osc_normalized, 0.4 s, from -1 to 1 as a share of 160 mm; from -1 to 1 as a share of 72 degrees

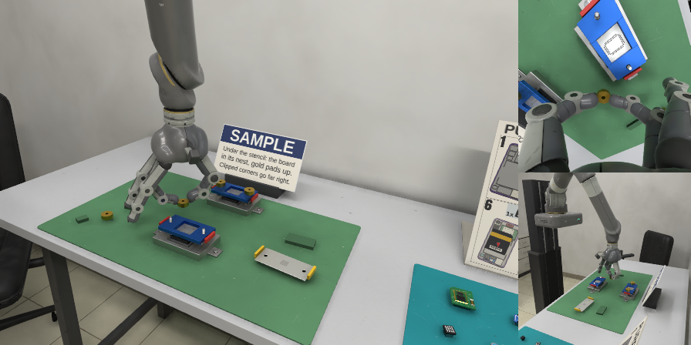R 541 -71 875, 0 0 -100, -85 52 0, 16, tips 0 -23 158, 30 104 171, 0 17 160, -30 104 172. Camera 59 -571 1254, 77 49 -41, 56 -83 6

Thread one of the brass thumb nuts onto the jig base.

[-0.308, -0.126, 0.103, -0.001, 0.000, 0.070, 0.98, 0.000, 0.000, 0.000, 0.000, -0.036, 0.019, 0.000, 0.000, 0.000, 0.000, -0.035, 0.013]
